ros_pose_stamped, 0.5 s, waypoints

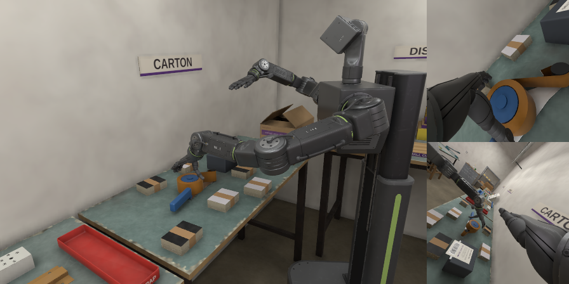R 438 -310 334, 22 27 -94, 60 72 35, 25, tips 47 87 63, 22 121 81, 3 129 86, -15 122 82, -33 103 71. L 657 44 64, 0 0 -100, -80 59 0, 81, tips 13 31 89, 18 -110 90, 3 -110 91, -10 -111 88, -26 -106 69. Base. Camera 437 1049 531, 11 -95 -30, -99 -11 -4
right_pose: {position: {x: 0.4378, y: -0.3101, z: 0.3335}, orientation: {x: 0.335, y: 0.926, z: 0.165, w: 0.059}}
right_gripper: {position: 0.0254}
right_thumb: {thumb_x: 0.0468, thumb_y: 0.0872, thumb_z: 0.0627}
right_index: {index_x: 0.0223, index_y: 0.1213, index_z: 0.0808}
right_middle: {middle_x: 0.0034, middle_y: 0.1290, middle_z: 0.0855}
right_ring: {ring_x: -0.0151, ring_y: 0.1218, ring_z: 0.0817}
right_little: {little_x: -0.0333, little_y: 0.1031, little_z: 0.0715}
left_pose: {position: {x: 0.6573, y: 0.0435, z: 0.0639}, orientation: {x: 0.450, y: -0.893, z: -0.001, w: 0.001}}
left_gripper: {position: 0.0806}
left_thumb: {thumb_x: 0.0127, thumb_y: 0.0310, thumb_z: 0.0886}
left_index: {index_x: 0.0176, index_y: -0.1098, index_z: 0.0898}
left_middle: {middle_x: 0.0034, middle_y: -0.1104, middle_z: 0.0912}
left_ring: {ring_x: -0.0105, ring_y: -0.1107, ring_z: 0.0880}
left_little: {little_x: -0.0259, little_y: -0.1055, little_z: 0.0692}
base: {forward: 0.0000, left: 0.0000, turn_left: 0.000}

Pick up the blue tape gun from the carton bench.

right_pose: {position: {x: 0.4377, y: -0.3101, z: 0.3332}, orientation: {x: 0.335, y: 0.926, z: 0.166, w: 0.059}}
right_gripper: {position: 0.0249}
right_thumb: {thumb_x: 0.0478, thumb_y: 0.0869, thumb_z: 0.0627}
right_index: {index_x: 0.0224, index_y: 0.1224, index_z: 0.0799}
right_middle: {middle_x: 0.0033, middle_y: 0.1290, middle_z: 0.0855}
right_ring: {ring_x: -0.0154, ring_y: 0.1215, ring_z: 0.0819}
right_little: {little_x: -0.0332, little_y: 0.1029, little_z: 0.0718}
left_pose: {position: {x: 0.6556, y: 0.0391, z: 0.0417}, orientation: {x: 0.446, y: -0.895, z: -0.001, w: 0.000}}
left_thumb: {thumb_x: 0.0127, thumb_y: 0.0230, thumb_z: 0.0956}
left_index: {index_x: 0.0176, index_y: -0.1018, index_z: 0.0968}
left_middle: {middle_x: 0.0034, middle_y: -0.1014, middle_z: 0.0982}
left_ring: {ring_x: -0.0105, ring_y: -0.1017, ring_z: 0.0950}
left_little: {little_x: -0.0239, little_y: -0.0995, little_z: 0.0762}
base: {forward: 0.0000, left: 0.0001, turn_left: 0.000}
